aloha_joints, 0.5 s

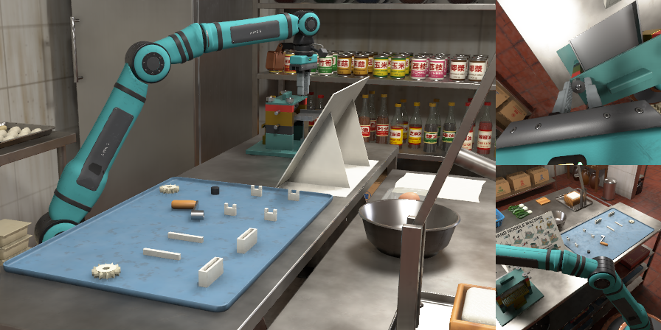R joints -51 25 59 0 96 -121, 588 646 189, 0 -1 -100, -13 -99 0, 25. Base. Camera 1422 -1436 495, -43 87 -25, 89 45 0
[-0.888, 0.433, 1.024, -0.007, 1.682, -2.120, 0.22, 0.000, 0.000, 0.000]

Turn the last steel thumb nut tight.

[-0.888, 0.432, 1.025, -0.004, 1.680, -0.845, 0.00, 0.000, 0.000, 0.000]
